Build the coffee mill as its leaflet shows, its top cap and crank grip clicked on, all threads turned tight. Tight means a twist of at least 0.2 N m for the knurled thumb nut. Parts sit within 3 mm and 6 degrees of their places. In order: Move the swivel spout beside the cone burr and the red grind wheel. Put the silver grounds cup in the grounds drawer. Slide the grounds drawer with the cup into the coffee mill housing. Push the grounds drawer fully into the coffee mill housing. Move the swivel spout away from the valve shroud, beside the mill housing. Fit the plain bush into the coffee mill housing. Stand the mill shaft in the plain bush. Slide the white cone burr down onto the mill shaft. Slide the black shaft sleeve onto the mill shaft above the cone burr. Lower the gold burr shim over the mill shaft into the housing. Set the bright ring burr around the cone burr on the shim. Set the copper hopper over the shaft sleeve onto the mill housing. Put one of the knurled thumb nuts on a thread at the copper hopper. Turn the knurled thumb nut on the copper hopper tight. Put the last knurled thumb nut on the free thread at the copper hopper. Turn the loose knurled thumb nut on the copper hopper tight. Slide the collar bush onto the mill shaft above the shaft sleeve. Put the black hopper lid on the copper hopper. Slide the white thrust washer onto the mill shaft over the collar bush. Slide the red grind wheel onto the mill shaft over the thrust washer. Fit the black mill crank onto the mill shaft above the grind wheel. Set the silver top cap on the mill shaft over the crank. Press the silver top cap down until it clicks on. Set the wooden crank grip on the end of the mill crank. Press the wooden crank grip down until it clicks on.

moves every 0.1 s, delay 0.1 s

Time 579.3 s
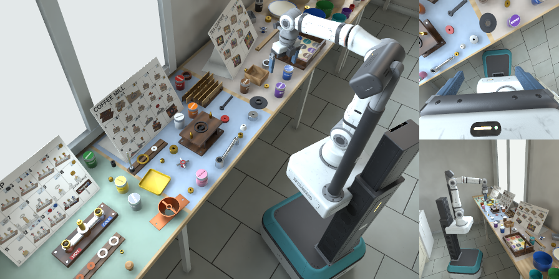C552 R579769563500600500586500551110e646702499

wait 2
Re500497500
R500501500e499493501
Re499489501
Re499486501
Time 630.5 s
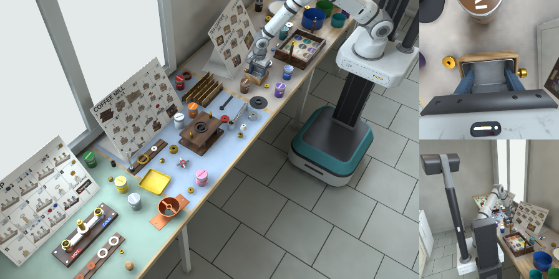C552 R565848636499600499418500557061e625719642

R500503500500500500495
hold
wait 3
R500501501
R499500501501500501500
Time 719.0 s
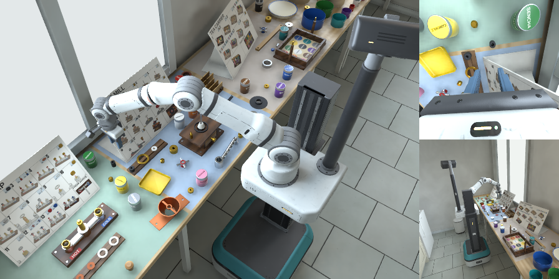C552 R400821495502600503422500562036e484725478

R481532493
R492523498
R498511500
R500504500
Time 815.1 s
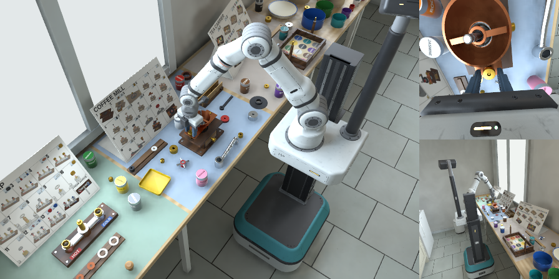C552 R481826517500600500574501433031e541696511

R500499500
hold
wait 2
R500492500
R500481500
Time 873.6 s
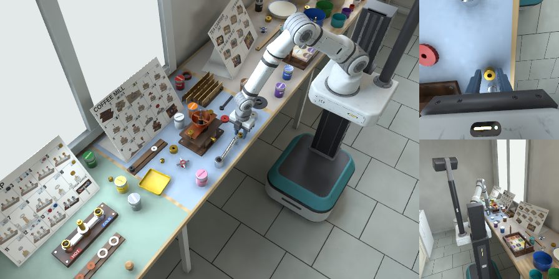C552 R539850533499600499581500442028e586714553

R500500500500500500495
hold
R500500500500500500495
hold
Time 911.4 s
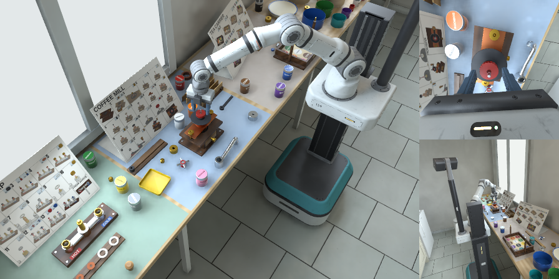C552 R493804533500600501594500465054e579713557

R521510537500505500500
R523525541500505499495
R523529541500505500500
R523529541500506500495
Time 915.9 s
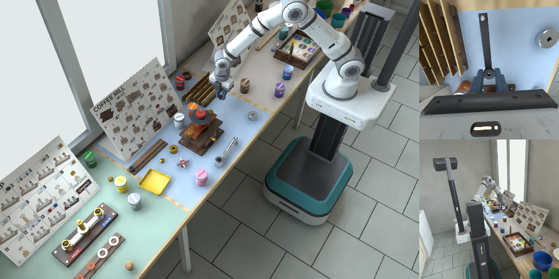C552 R514825572499600500584501446023e584704574

R481468464500501500500
R480471462500501500500
R480471462500502500500
R480471461
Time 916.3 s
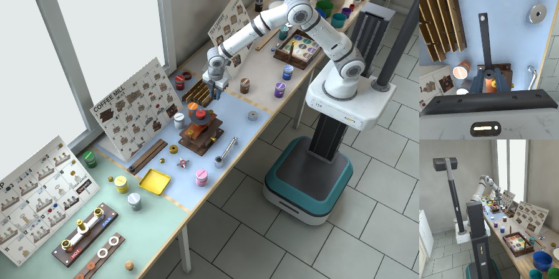C552 R506811557499600500583501444023e585704567

R480471462
R480474462499501500500
R481479464
R486491474500501500500
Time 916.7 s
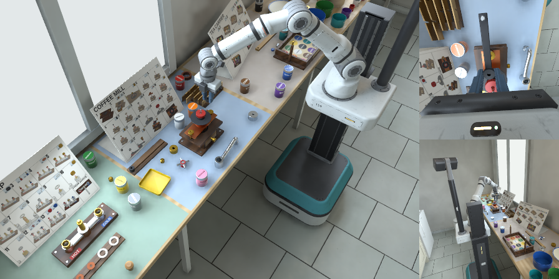C552 R498800541499600500582500443023e582709560

R492502485
R497505495
R499502499
hold
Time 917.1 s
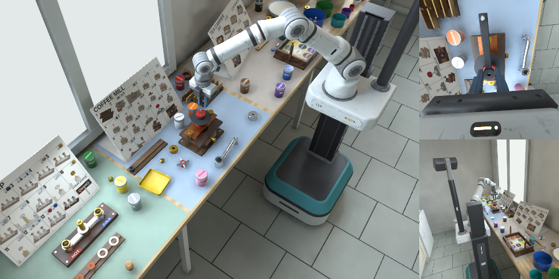C552 R495800535499600500582501442023e580711558

R501500500
R500500500
R498500496500501500500
R495501493
R494502491
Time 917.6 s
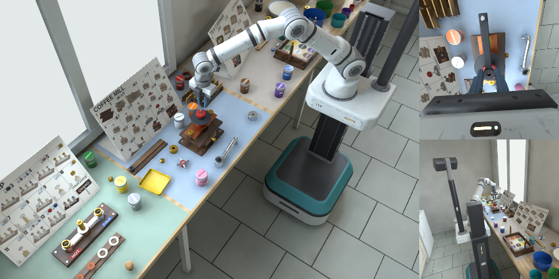C552 R495800535499600500581501442023e580712558

R494502492
R497503495499500500500
R499504498
R500506500
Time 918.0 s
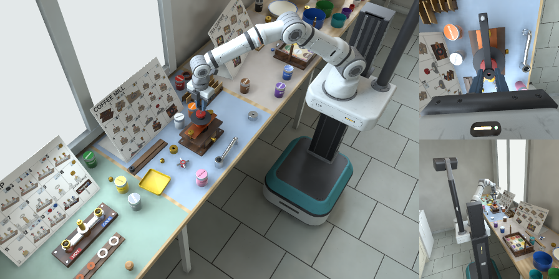C552 R493801532499600500581500442023e578715556

R500506500
R500506500
R500505501
hold
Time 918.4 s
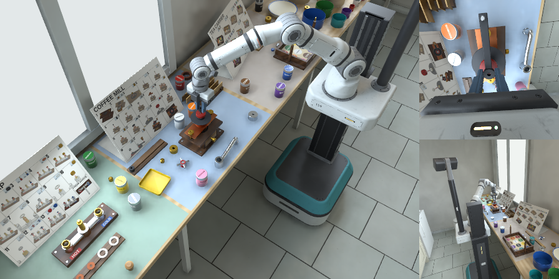C552 R493804531499600499581500442023e577716556

hold
hold
R500501500
R500503500
R500505500
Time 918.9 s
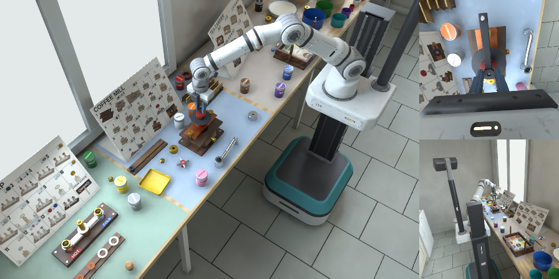C552 R493805532499600499581500442023e577716556

R500505500
hold
hold
hold
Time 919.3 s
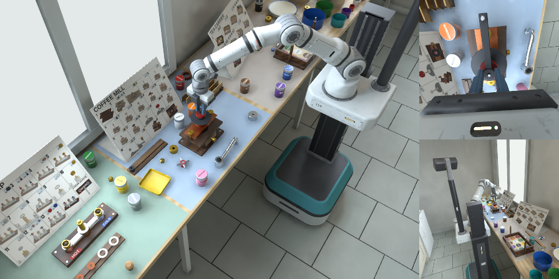C552 R493807532499600499581500442023e577717556

R500501500
R500502500
R501504501
R501503501
hold
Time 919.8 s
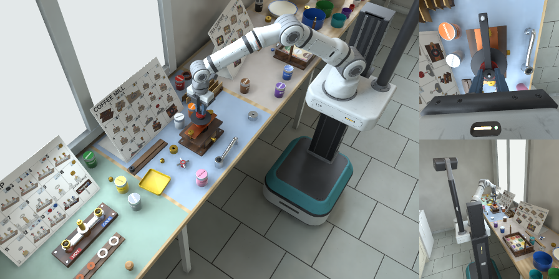C552 R493808532499600499581500442023e576717556

R500500500
hold
hold
R501500500500500500512
hold
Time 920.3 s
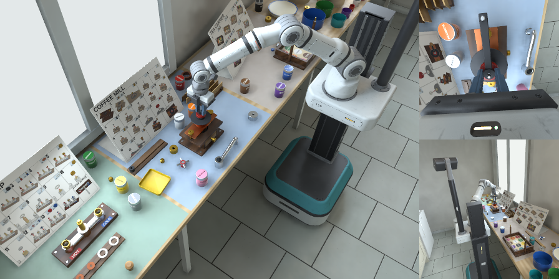C552 R493808532499600499581500442025e576717556

hold
hold
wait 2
R500491500
R500482502
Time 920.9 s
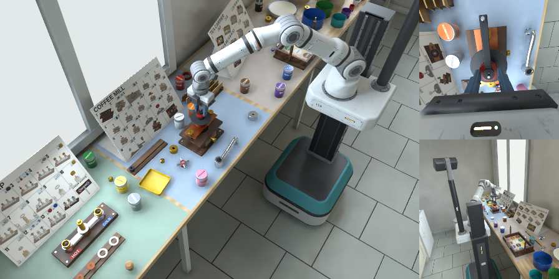C552 R493807532500600499581500442035e577717556

R502471513500498501500
R505468526501496500500
R508473540500494500500
R510485550500492500500
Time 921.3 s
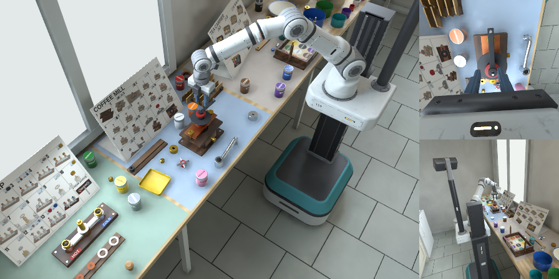C552 R494797539499600500583501445035e580712559

R511492556500491500500
R511494556500490500500
R512495556500490500500
R514495555501490500500
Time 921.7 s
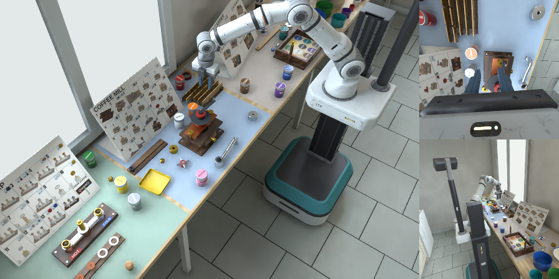C552 R498793561499600499590501456035e585704569

R515495555501490500500
R517496555501490499500
R518498555500490499500
R520498554500490500500
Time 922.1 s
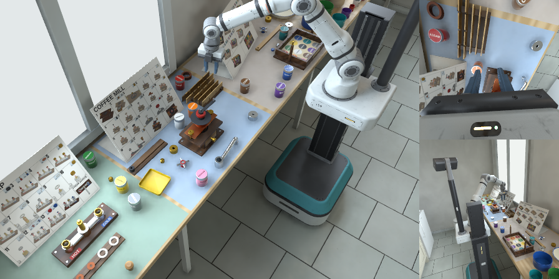C552 R505792587500600499596500471035e591698582

R522498553501490500500
R524499552501490500500
R525501551501489500500
R526501551500489500500
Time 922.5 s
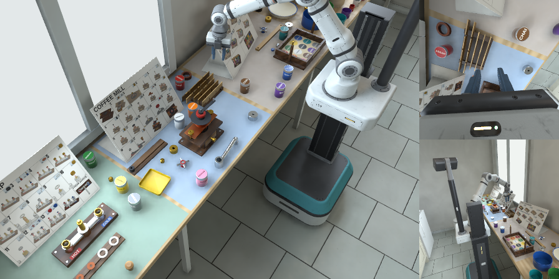C552 R515792608499600500599501486035e597694591

R527502550500489499500
R528504549501489499500
R529506549501489500500
R531506548500489500500
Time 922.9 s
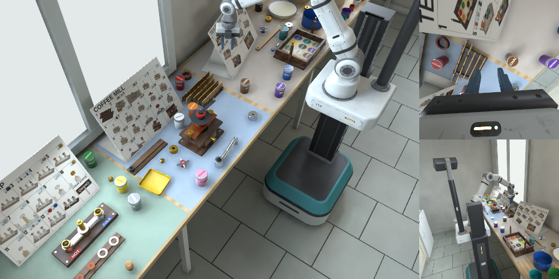C552 R524793627500600500600500500035e601693597

R532508547500489500500
R533510546501489499500
R534511545501489499500
R534512544501489500500
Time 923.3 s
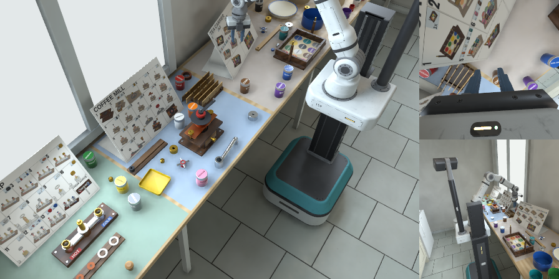C552 R538797646500600500599500516035e607692605

R535514543500489500500
R536515541500489500500
R536516540500489500500
R537517540501489500500
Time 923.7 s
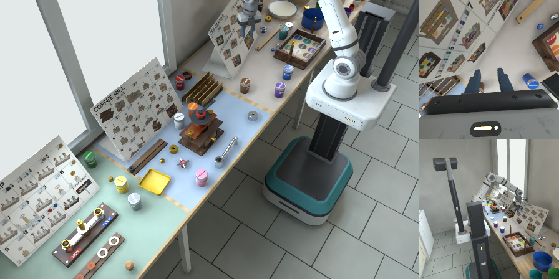C552 R554803666499600499594501533035e612693616

R539518539501489499500
R539519537501489499500
R540520535500489500500
R540520535501489500500
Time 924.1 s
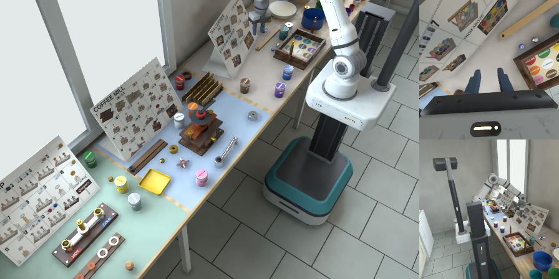C552 R568810680500600500589500546035e615695623

R541521533501489500500
R542521532501489500500
R543522531500489500500
R543522530500490499500
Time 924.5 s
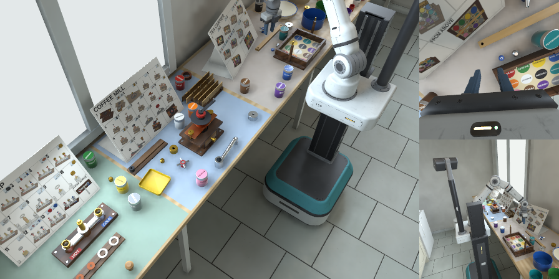C552 R585819693499600500580500560035e621699633

R540525528500490499500
R536526525501491500500
R525525517501494500500
R514519509501497500500
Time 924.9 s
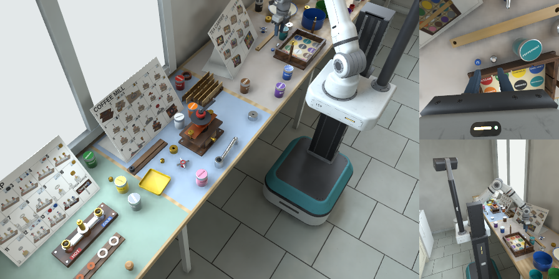C552 R601830705500600500571500570035e628706645

R504511503
hold
hold
hold
hold
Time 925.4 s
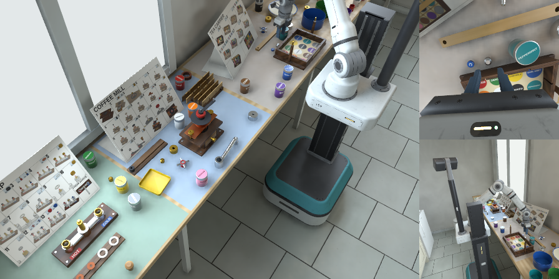C552 R602833706500600501570500571035e628708647

R499506499
R498514499
R497525499499499499500
R497532500
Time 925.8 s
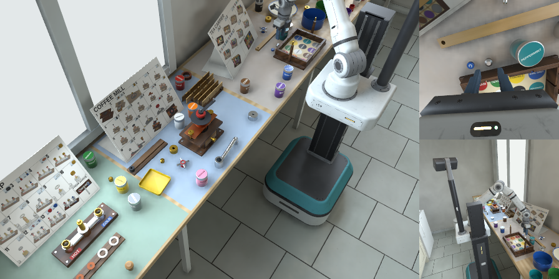C552 R602839706500600500570500571035e626711649

R498532500
R500526500
R500518499
R500512499
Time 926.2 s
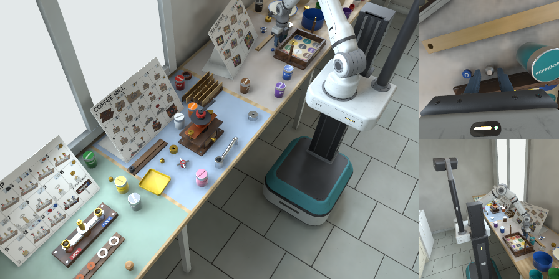C552 R601850706501600500570500572035e624718654

R500506500
hold
R500500500
R500500500500500500465
hold
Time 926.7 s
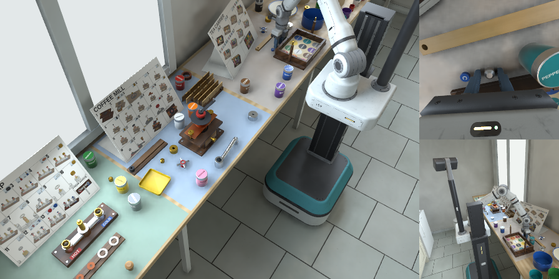C552 R601852706501600500570500572035e624719655

hold
hold
hold
hold
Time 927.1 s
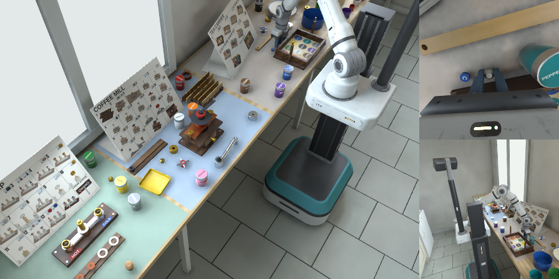C552 R601852706501600500570500572021e624720655

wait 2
R500491500
R499480499
R498465498500499500500
R497454494500496500500
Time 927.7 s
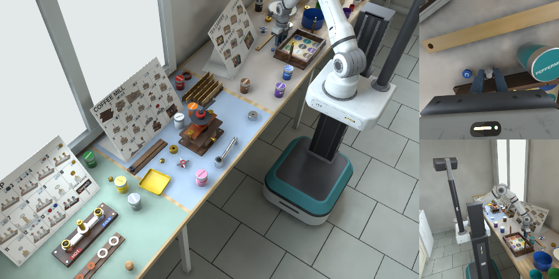C552 R601846706500600500570500572021e624717653

R493453486500490500500
R489459478500485500500
R485472473499482500500
R485482472499481500500
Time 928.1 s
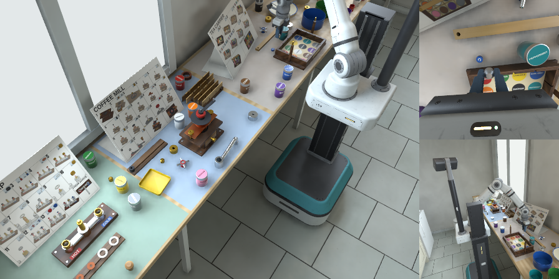C552 R597828698500600500555500584021e626703640

R485490473500481500500
R486493475500482500500
R489495480500486500500
R493497486499491500500
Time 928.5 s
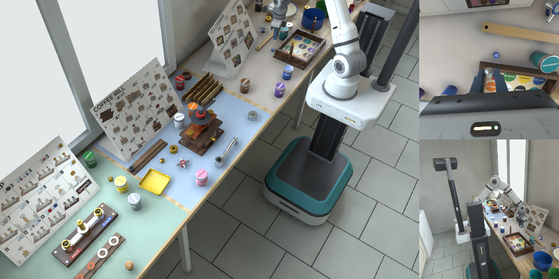C552 R592825688501600500534500594021e624699635

R497499494499496500500
R499500498
hold
hold
B501500500
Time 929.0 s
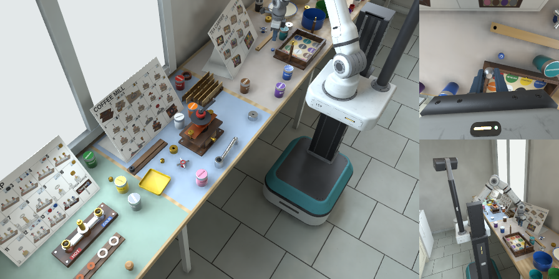C552 R591824686501600499529500596021e623697633

B505500500
B512500500
B518500501
B524500501
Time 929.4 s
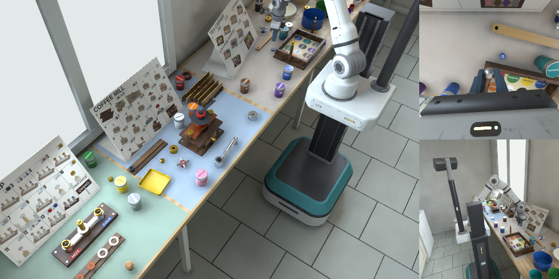C552 R589824683500600499529501596021e621697629

B530500501
B535500501
B541500502
B546500502
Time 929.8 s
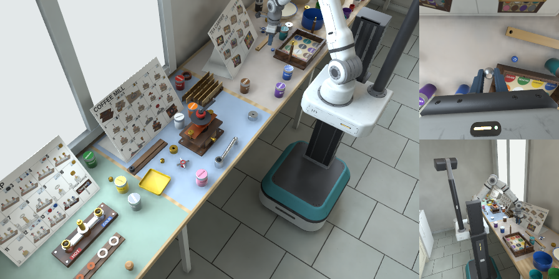C552 R582824673501600499529500596021e613697618

B550500503
B554500503
B558501504
B560501504
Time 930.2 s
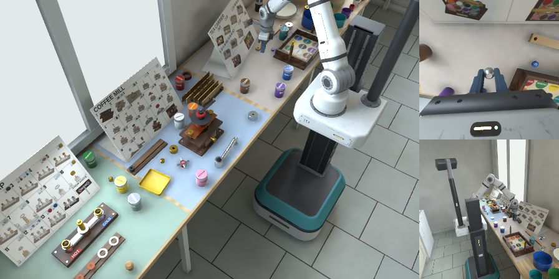C552 R571824658501600499529500596021e603697605

B562501504
B564500503
B565500503
B565500503
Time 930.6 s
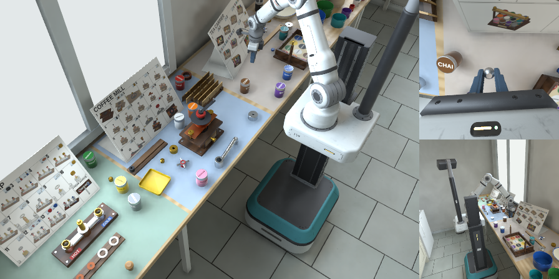C552 R556824637501600499529500596021e588697584

B565501504
B564501504
B562500503
B560500503
